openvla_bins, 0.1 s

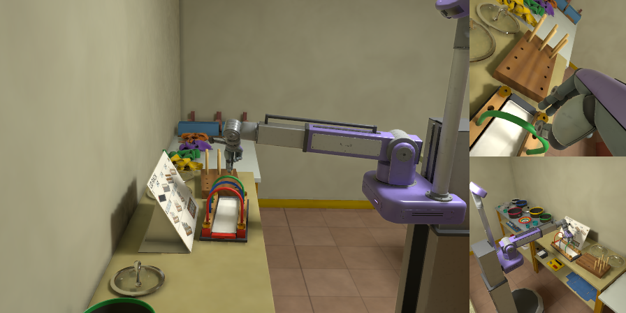R -23 51 1935, -3 95 30, 5 -29 95, 15, tips 15 33 122, 24 63 123, 7 62 123, -8 31 76, -18 32 68. Base. Camera 1659, 2 -96 -29

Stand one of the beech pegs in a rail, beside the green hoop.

133 124 142 128 138 131 62 128 128 128 128 128 128 128 128 128 128 128 128 128 128 128 128 128 128
